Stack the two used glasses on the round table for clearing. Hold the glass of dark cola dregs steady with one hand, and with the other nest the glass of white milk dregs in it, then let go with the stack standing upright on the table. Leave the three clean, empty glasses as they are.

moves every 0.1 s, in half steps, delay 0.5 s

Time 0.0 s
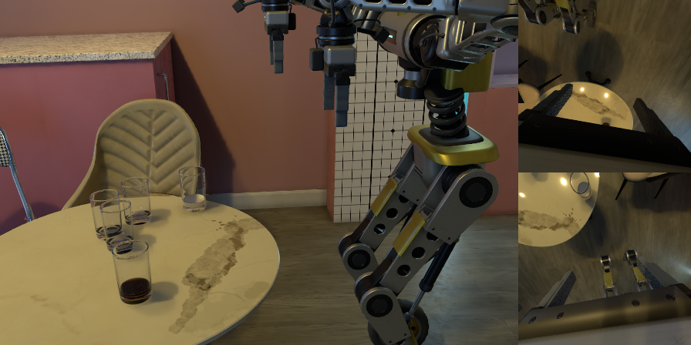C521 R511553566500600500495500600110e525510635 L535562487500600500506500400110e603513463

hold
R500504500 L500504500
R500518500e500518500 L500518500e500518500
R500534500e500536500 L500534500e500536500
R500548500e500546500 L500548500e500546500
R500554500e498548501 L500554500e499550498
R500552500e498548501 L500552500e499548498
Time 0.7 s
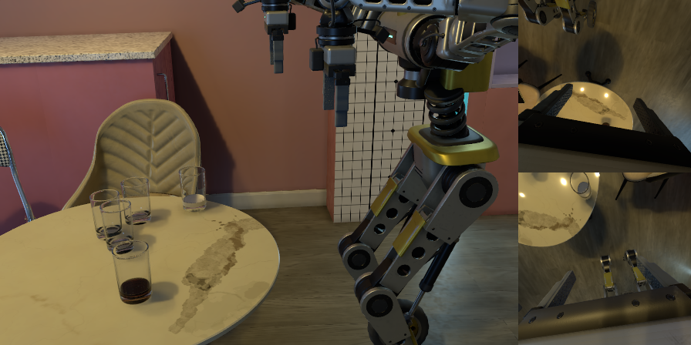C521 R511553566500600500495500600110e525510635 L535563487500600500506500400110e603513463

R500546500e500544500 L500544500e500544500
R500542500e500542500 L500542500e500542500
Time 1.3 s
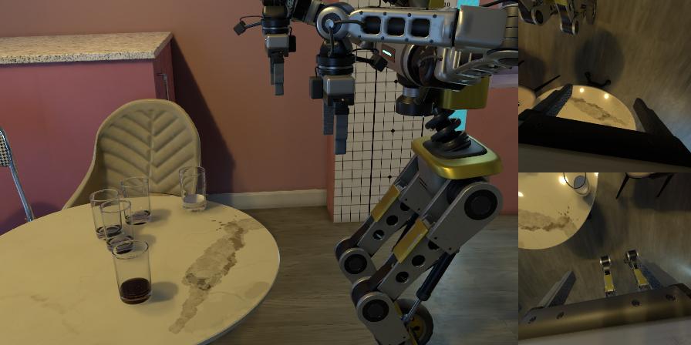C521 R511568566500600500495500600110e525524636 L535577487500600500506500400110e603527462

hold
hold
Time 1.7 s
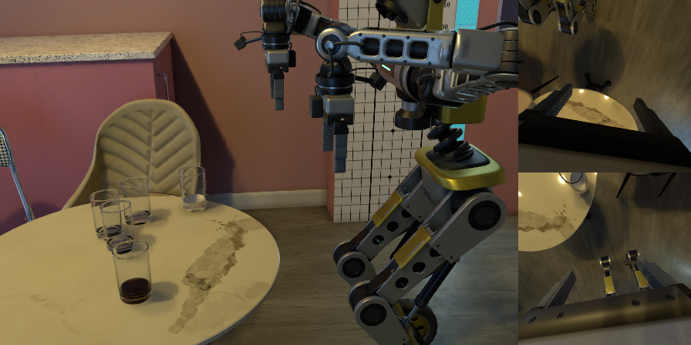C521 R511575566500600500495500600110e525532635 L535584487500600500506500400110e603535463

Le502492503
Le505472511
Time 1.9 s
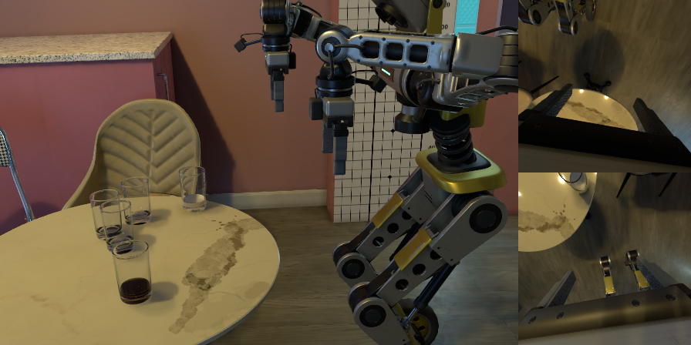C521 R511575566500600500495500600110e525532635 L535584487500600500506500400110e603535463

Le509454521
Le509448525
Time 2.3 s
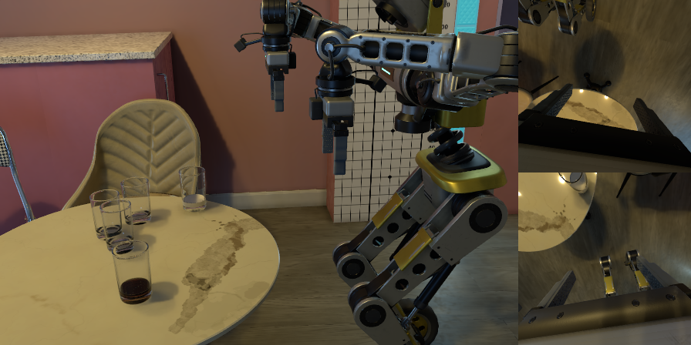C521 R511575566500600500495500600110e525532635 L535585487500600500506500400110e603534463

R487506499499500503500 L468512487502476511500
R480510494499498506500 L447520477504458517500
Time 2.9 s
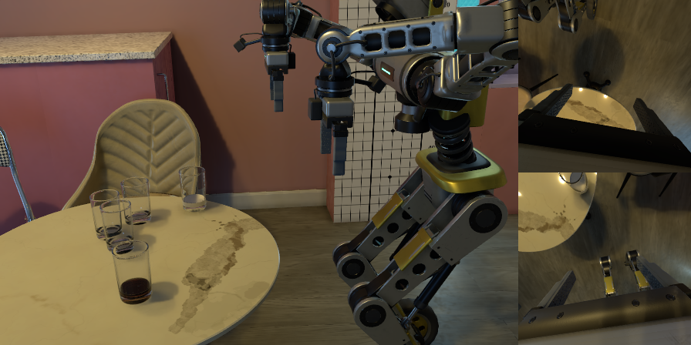C521 R510576566499600500495500600110e525532635 L532586486496600500513501401110e604523468

R453518490497496514500 L435518473522430531500e494510494
R450520490497496517500 L438516474525432531500e492508495
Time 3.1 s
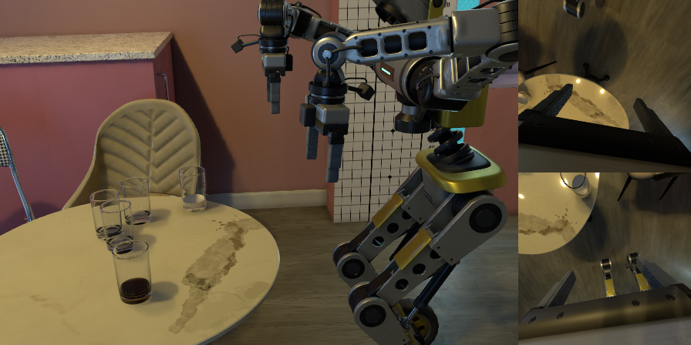C521 R508577565498600499494500600110e525533635 L527587483491600501527503404110e603524468

R448520491498494518500 L439516476528434532500e492510495
R448518491498494518500 L440516477532434531500e491514494
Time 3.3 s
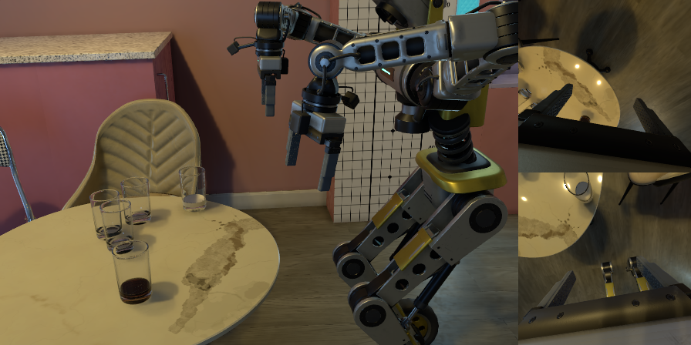C521 R503579564493600498492501600110e525534634 L518590480478597501554513417110e600525467

R449518488496494519500 L443516478537436531500e488514493
R449520488496494519500 L443514478541440530500e487512494
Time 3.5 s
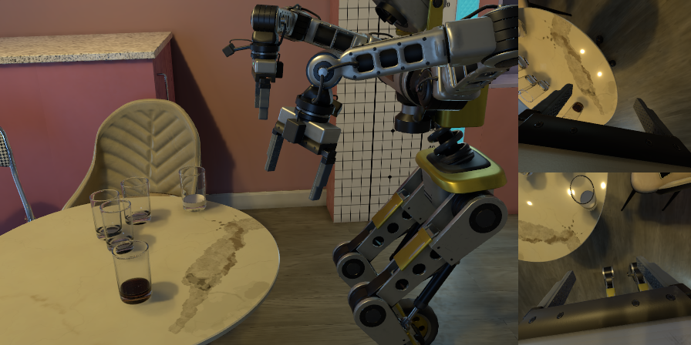C521 R498581563489599497491502600110e525535633 L511592477467594501571526435110e599526467

R450520490498494518500 L443512478544442531500e484516494
R453520490498494518500 L443514478549444530500e480518494
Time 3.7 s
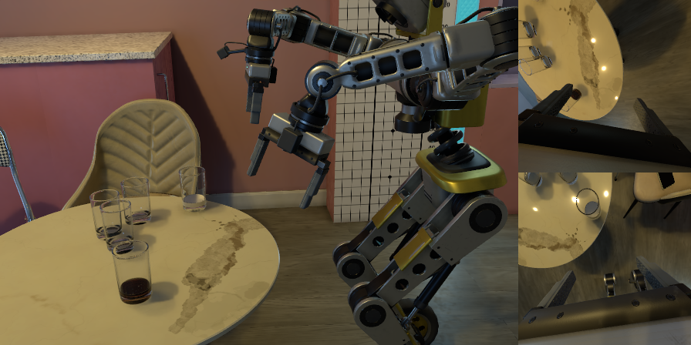C521 R493583562482598496489502599110e524536633 L505594474456590501581540457110e598527466

R458520491498494518500 L445512478551446531500
R461520492498496516500 L444512477554450532500
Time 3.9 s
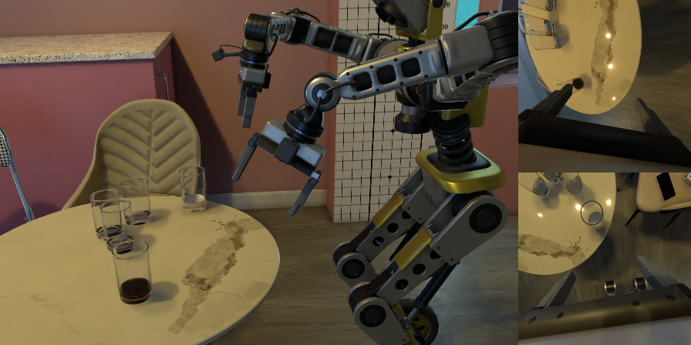C521 R488585561476597494486503599110e524537632 L498596472446584501583553483110e597529465

R464522492497496514500 L443514478556454530500e453506505
R468524492499496513500 L443520478560456530500
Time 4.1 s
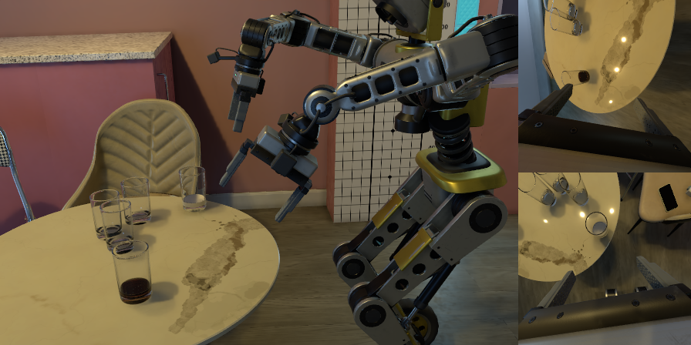C521 R482587560470595493484502599110e524539631 L492597469437578501577563509110e595530465

R472522494499496513500 L442520481560460530500
R477522494499498510500 L445528478562464529500e469570485
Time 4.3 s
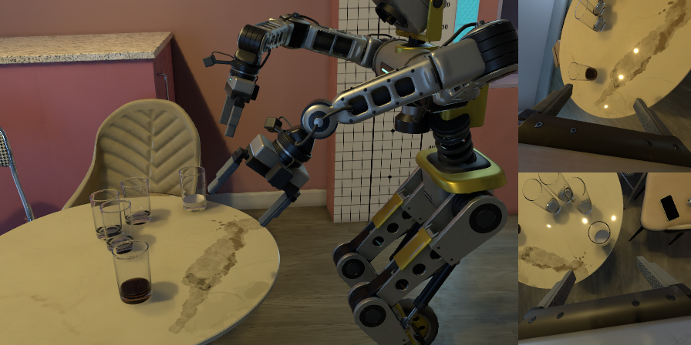C521 R478589559464593491481502598110e523540631 L487599467429570501566566536110e592532465

R481520496498498508500 L450536478562468529500e465572490
R484520498500498507500 L456538483557474525500e465562497
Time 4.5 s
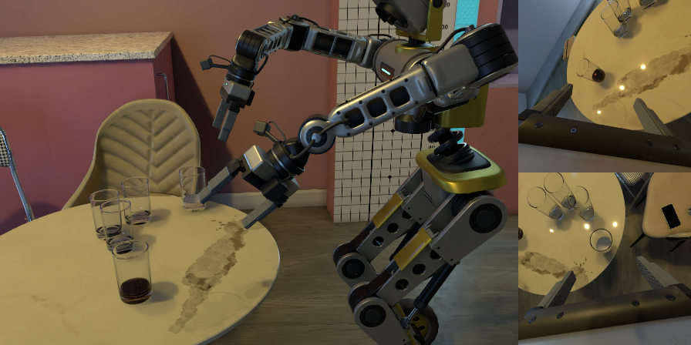C521 R474591558459591490480502598110e523542630 L481600464421561502550563559110e588533465

R487516499499498506500 L467534490545480521500e478566495
R492512498 L482522495528488513500e492548495
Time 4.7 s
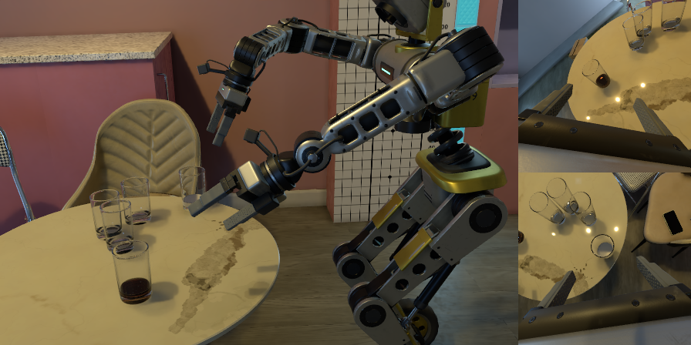C521 R471594557455589489479501598110e523543630 L474602462414552502534552578110e583537464

R494510499499500503500
R497506499 L497498499
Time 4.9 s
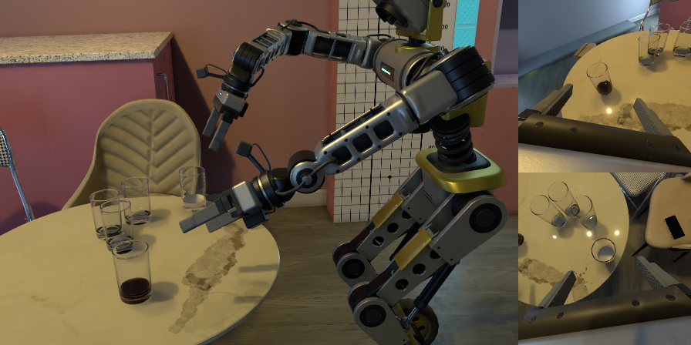C521 R469596556453587488478501598110e523544629 L469606460409542502519536591110e580544463

hold
hold
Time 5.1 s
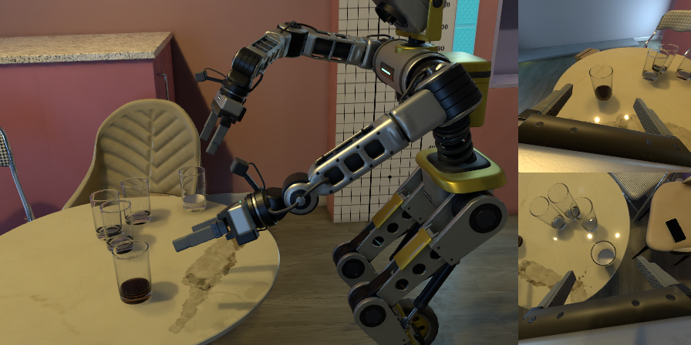C521 R467598556451586488477501597110e522545629 L465610459406535502510520597110e577551463

hold
hold
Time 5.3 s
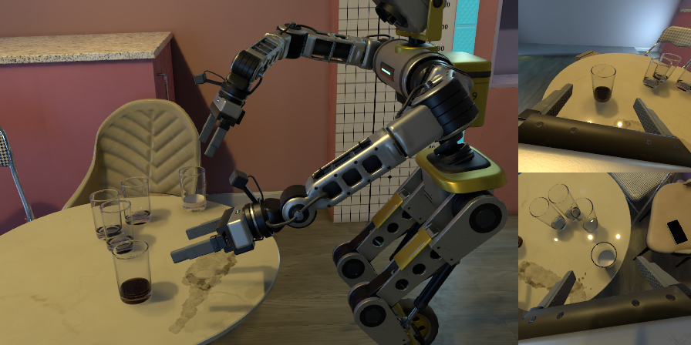C521 R467599556450586488477501597110e522546629 L464611458405532502507516598110e576553462

L504498495
L506492484498498501500
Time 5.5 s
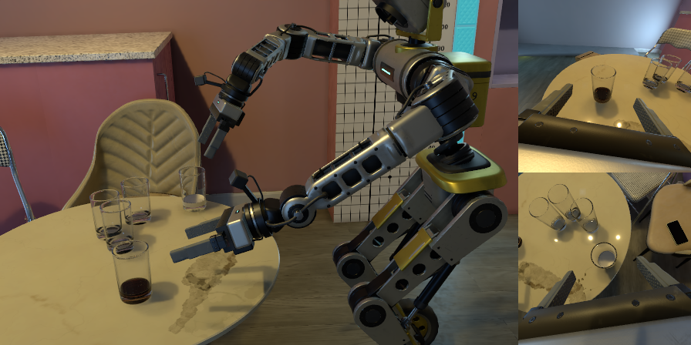C521 R466599556450586488477501597110e522546629 L464611458405532501507516599110e576554462

L512486471497494502500
L516478459494492502500e520494494
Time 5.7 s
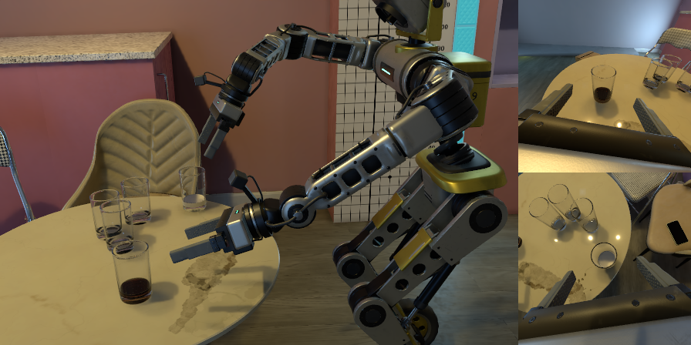C521 R466599556450586488477501597110e522546629 L464611458405532501507516598110e576554462

L524476449496490501500e531496492
L528472441497490502500e539500491
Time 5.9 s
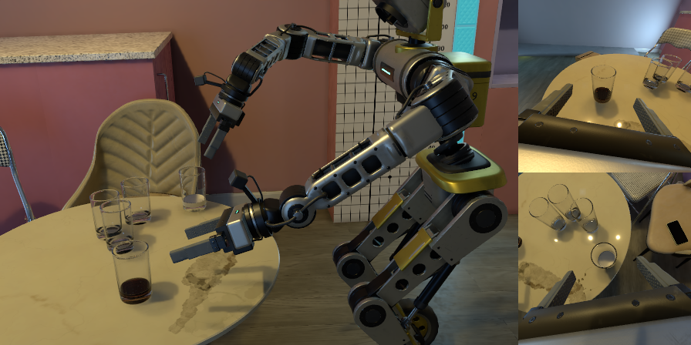C521 R466599556450586488477501597110e522546629 L464611458405532501507516598110e577554462

L536476434497488502500e546510489
L540478433497486502500e549516492
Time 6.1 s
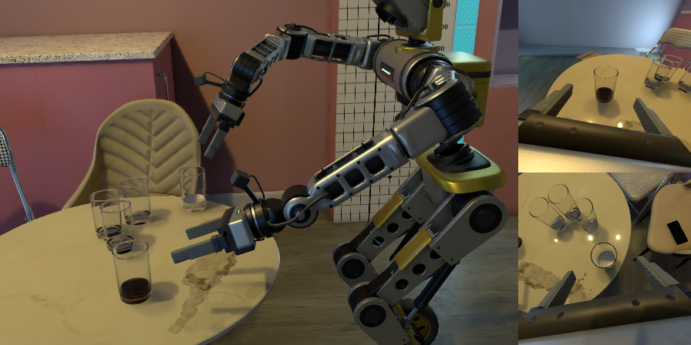C521 R466599556450586488477501597110e522546629 L465609455405532499505517598110e579554462

L544486436497486502500e552524492
L543494441499488503500e549532494
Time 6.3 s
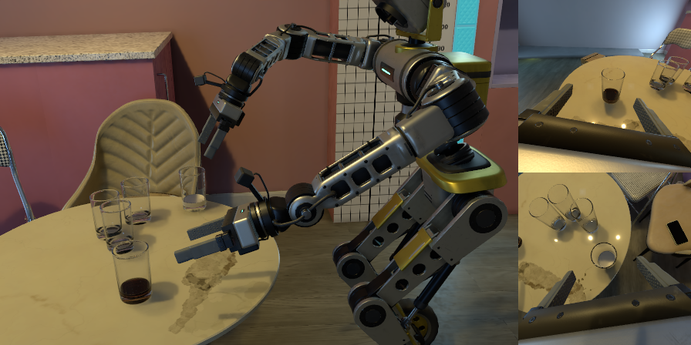C521 R466599556450586488477501597110e522546629 L468606450405531495502519598110e582553461

L541504449503488501500
L537512462506490501500e542544499
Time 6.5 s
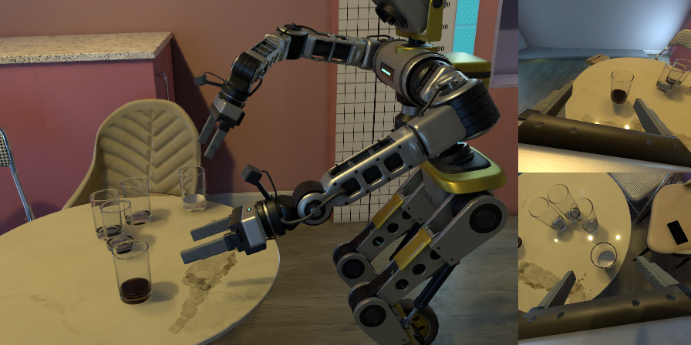C521 R466599556450586488477501597110e522546629 L472604443405530491497520598110e587554460

Re501504502 L528520477508492502500e535556503
L519528492508496502500
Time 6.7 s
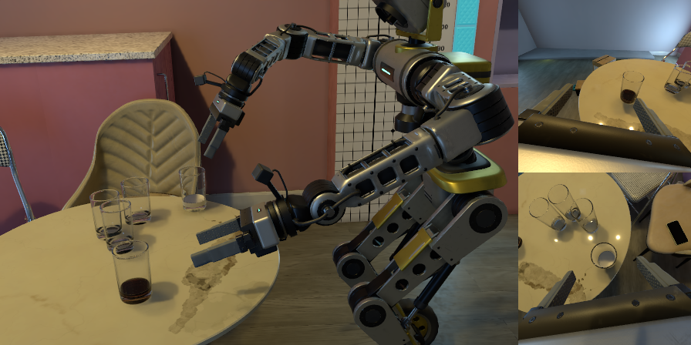C521 R466599556450586488477501597110e522546629 L476602436406530486492522597110e593557459

Re501500502 L503530512511500502500e515570509
L493534526513502501500e510586515
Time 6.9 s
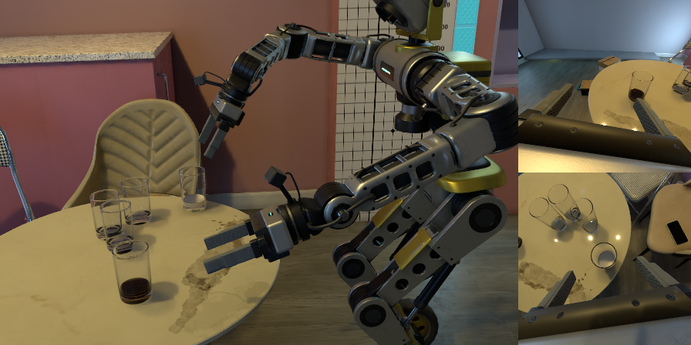C521 R466599556450586488477501597110e522546629 L481602431406529482488521597110e597561458

L478532543512506504500e495582518
L471526550509508503500e486564519
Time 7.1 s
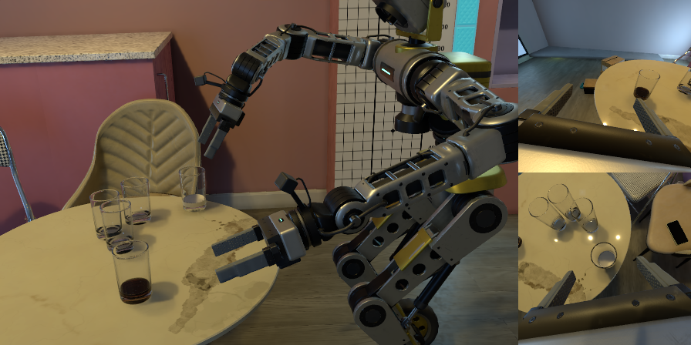C521 R466599556450586488477501597110e522546629 L484604428406529480485519597110e600563458

L464520559509510503500e479558519
L461512564509512503500e474550519
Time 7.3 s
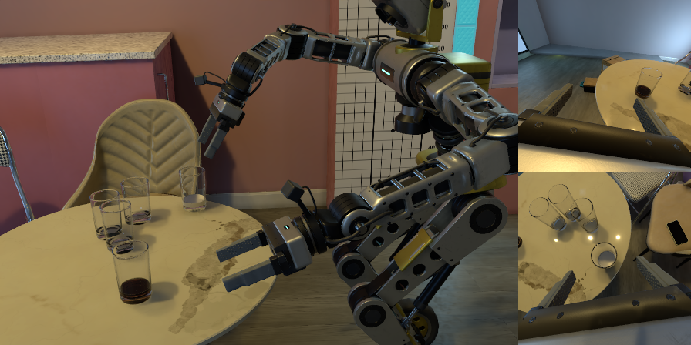C521 R466599556450586487477501597110e522546629 L485608428407530480484515598110e603572459

L459508565508514505500
L459500562505512504500
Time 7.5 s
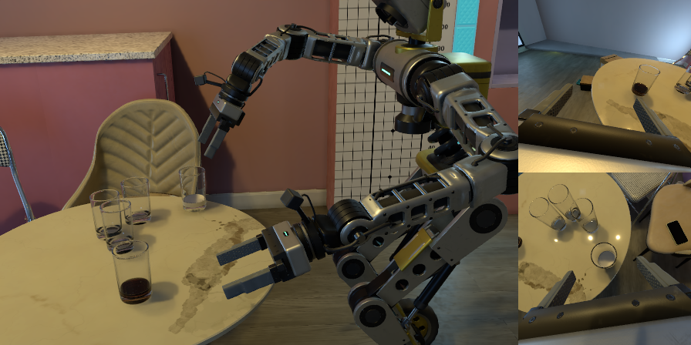C521 R466599556450586488477501597110e522546629 L483611433406529483486510598110e603581461

L465498556505512504500
L471494547504510502500e478524514
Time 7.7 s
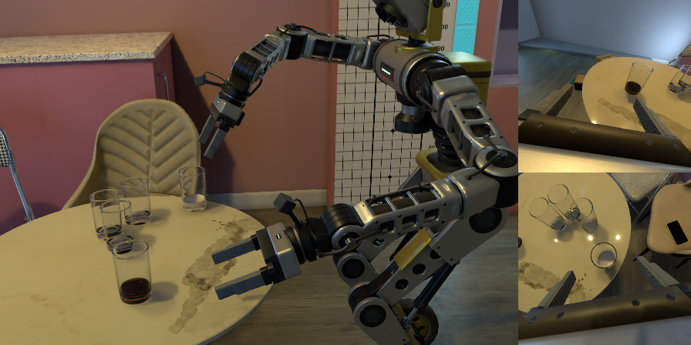C521 R466599556450586488477501597110e522546629 L479614439405529488489506599110e601587463

L478496536504508502500
L485496521
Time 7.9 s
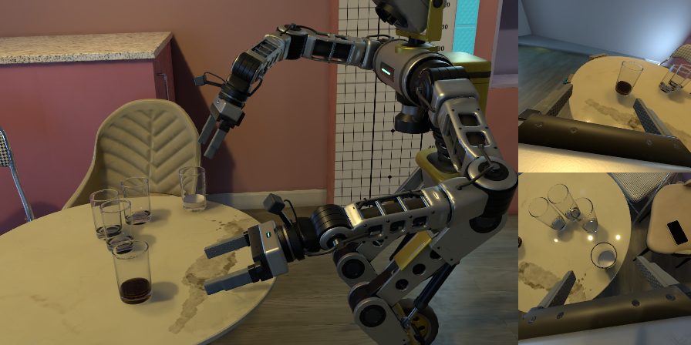C521 R466599556450586488477501597110e522546629 L475614446404528493494503600110e598592465

L494498509
hold
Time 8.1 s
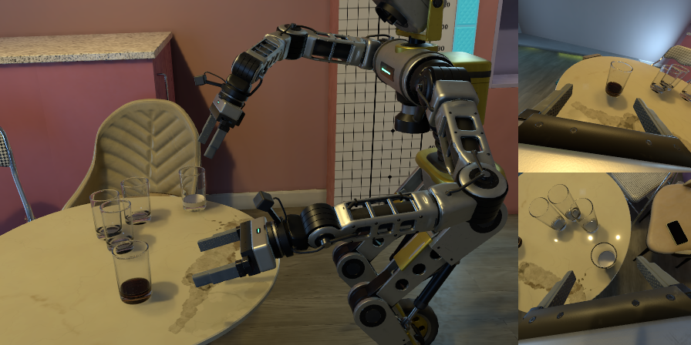C521 R466599556450586488477501597110e522546629 L471614452404526498498502600110e594594466

hold
R489520498501500502479
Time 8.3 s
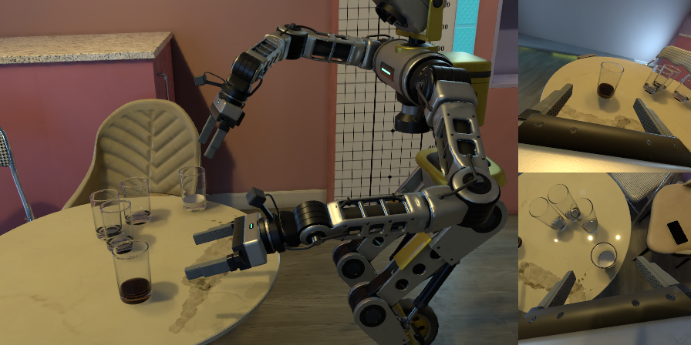C521 R466599556450586488477501597110e522546629 L468614456403526501501500600110e592597468

R478542495499498503500
R471556493499498503500
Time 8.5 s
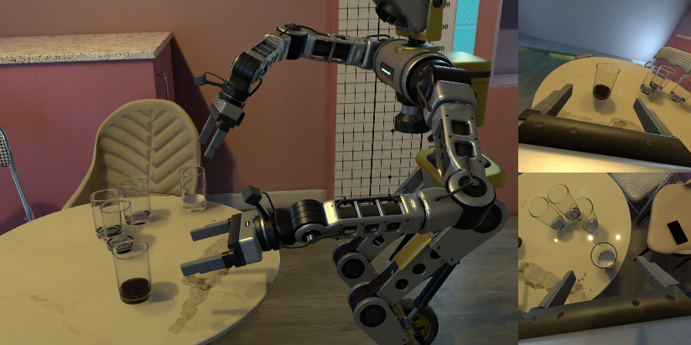C521 R466599556450586488477501597110e522546629 L467614457403525502502500600110e592597468

R470554491501498504500
R473552491
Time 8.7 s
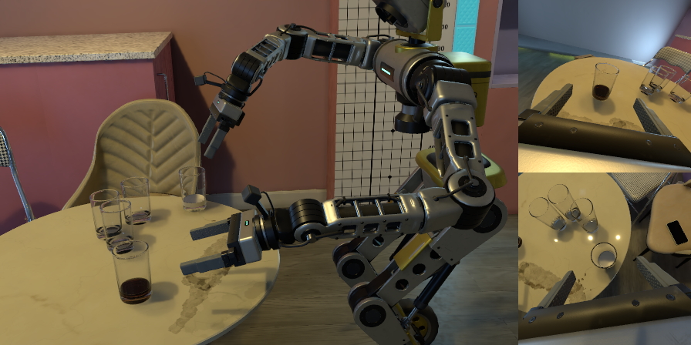C521 R466599556450586488477501597110e522546629 L467614457403525502502500600110e592597468

R474546493
R478534495
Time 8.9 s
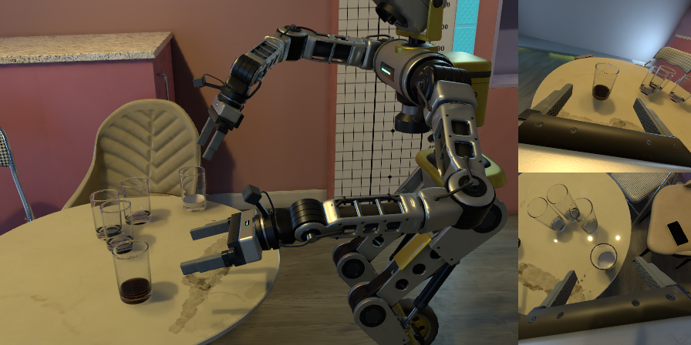C521 R464603556449585487477500597089e522549628 L467614457403525502502500600110e592597468

R485524495
R492514498
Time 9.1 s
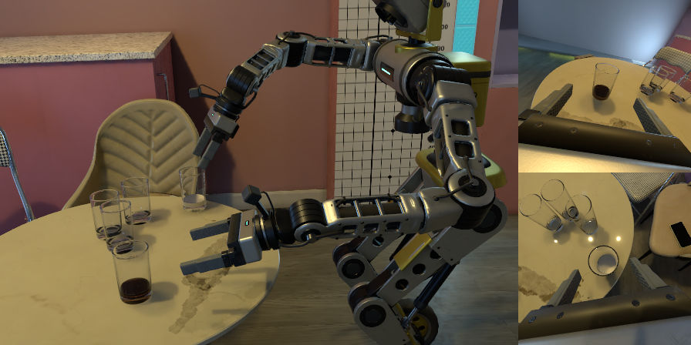C521 R461609555448584487476500597089e522553625 L467613457403525502502500600110e592597468

hold
hold
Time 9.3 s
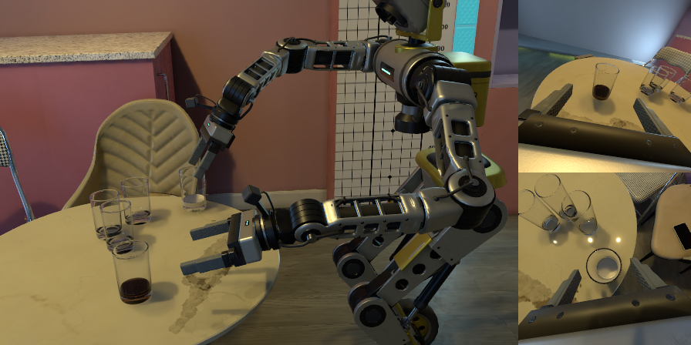C521 R459613554448584487476500597089e522555624 L467614457403525502502500600110e592597468

R500500500
hold
